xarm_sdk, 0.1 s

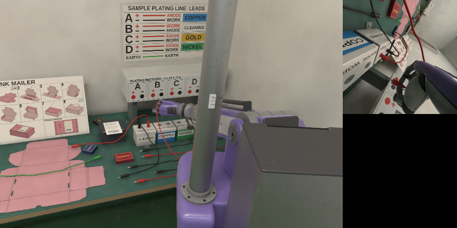R 682 301 179, 91 39 -16, -39 92 1, 0, tips 17 37 104, 19 57 103, 7 33 70, -8 29 64, -17 31 56. Base. Camera -599 259 819, 88 -1 -47, 2 -100 5
arm.set_servo_cartesian([682.2, 300.9, 179.2, 176.3, 80.5, -160.4])
arm.set_gripper_position(0)
arm.move_thumb(17.4, 37.2, 104.2)
arm.move_index(19.5, 57.3, 103.1)
arm.move_middle(7.1, 32.6, 69.8)
arm.move_ring(-7.7, 28.8, 64.2)
arm.move_little(-16.6, 30.8, 56.3)
base.move(0.0, 0.0, 0.0)

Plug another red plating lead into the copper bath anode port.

arm.set_servo_cartesian([682.8, 302.0, 157.2, 167.8, 80.2, -168.8])
arm.move_thumb(19.6, 56.1, 90.0)
arm.move_index(23.1, 39.4, 89.2)
arm.move_middle(7.1, 32.8, 69.6)
arm.move_ring(-8.1, 29.2, 62.5)
arm.move_little(-16.5, 30.9, 57.7)
